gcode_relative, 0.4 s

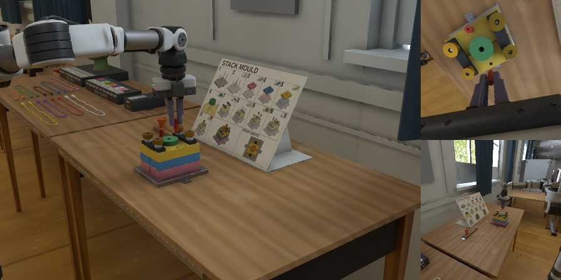R 714 -89 173, 0 0 -100, 100 8 0, 11. Base. Camera 482 -1349 564, 24 91 -33, 97 -26 -2

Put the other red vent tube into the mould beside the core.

G91 G1 X0.6 Y1.1 Z-27.5 A0.0 B0.0 C0.0 S0.0
